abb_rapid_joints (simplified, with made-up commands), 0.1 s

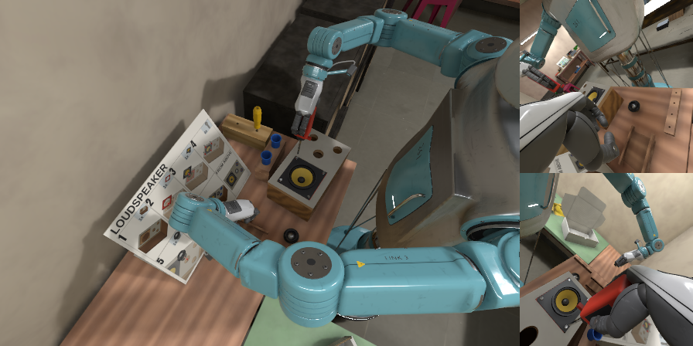R joints 71 47 -63 113 93 -68 -20, 414 -106 1098, 0 4 -100, 16 99 4, 35, tips 15 19 124, 20 70 125, 4 70 125. L joints 95 26 -120 53 -34 82 64, 501 201 1003, 0 0 -100, 63 78 0, 5, tips 17 -33 107, 18 -61 108, 6 -44 74. Torso joints 400. Base. Camera 378 436 1734, 15 -48 -87, -95 -30 0
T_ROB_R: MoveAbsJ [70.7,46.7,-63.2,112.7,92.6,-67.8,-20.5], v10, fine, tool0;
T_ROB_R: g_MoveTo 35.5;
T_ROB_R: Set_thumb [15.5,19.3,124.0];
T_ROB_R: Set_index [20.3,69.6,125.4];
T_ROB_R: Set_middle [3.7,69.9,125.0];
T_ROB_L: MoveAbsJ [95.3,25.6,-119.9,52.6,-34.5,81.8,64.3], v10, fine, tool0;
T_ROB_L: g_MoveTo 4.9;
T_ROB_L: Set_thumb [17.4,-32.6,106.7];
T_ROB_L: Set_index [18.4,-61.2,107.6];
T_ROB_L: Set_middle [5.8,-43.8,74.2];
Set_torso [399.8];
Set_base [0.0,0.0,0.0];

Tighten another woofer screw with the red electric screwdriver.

T_ROB_R: MoveAbsJ [70.1,46.6,-63.4,112.4,92.6,-67.6,-20.8], v30, fine, tool0;
T_ROB_R: g_MoveTo 20.4;
T_ROB_R: Set_thumb [18.4,56.3,111.9];
T_ROB_R: Set_index [20.6,43.6,115.6];
T_ROB_R: Set_middle [4.6,54.7,118.9];
T_ROB_L: g_MoveTo 4.4;
T_ROB_L: Set_thumb [18.2,-33.0,106.6];
T_ROB_L: Set_index [18.3,-61.1,107.5];
T_ROB_L: Set_middle [5.7,-43.9,74.3];
